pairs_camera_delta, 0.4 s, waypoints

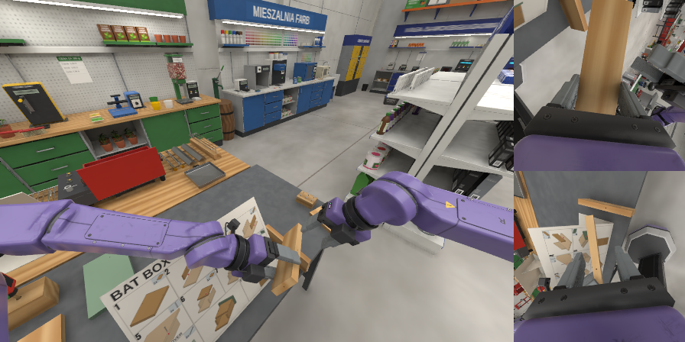R 155 167 449, -41 57 71, 79 61 -4, 55. L 65 232 420, 79 43 43, 59 -70 -39, 69. Base. Head 0 35. Camera 671, 0 -82 -58

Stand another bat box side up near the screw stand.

R: position x=+0 y=+0 z=+0 rotation rx=+0.0 ry=-0.1 rz=+0.1 | L: position x=+22 y=+1 z=+12 rotation rx=+0.4 ry=-0.5 rz=-3.7 grip=-10 | base forward=+0 left=+0 turn_left=+0.0
